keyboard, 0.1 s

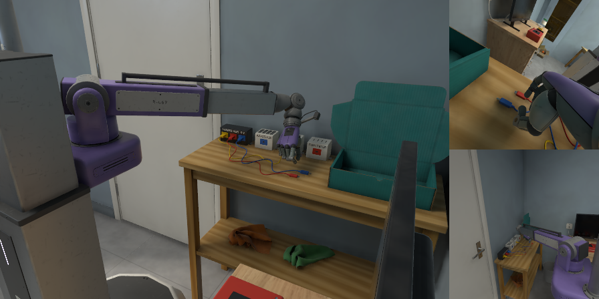R 259 493 1069, 20 97 -11, -49 0 -87, 6, tips 18 30 104, 18 65 105, 7 36 87, -8 31 78, -18 32 70. Base. Camera 531, 0 38 93, 100 1 0

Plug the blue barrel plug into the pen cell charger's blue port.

> d5 f6 s3 x1
